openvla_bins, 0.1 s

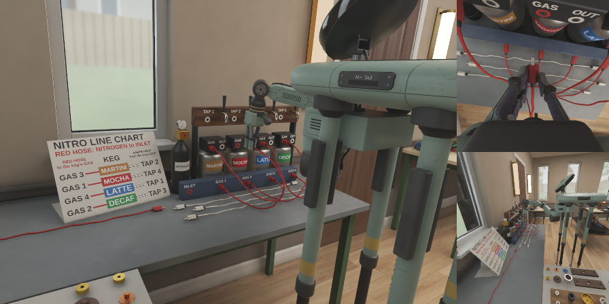R 100 -33 1297, -13 93 35, 78 -12 61, 19. Base. Camera 1271, 5 -97 -25

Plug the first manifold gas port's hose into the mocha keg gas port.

123 128 138 128 137 130 1 128 128 128
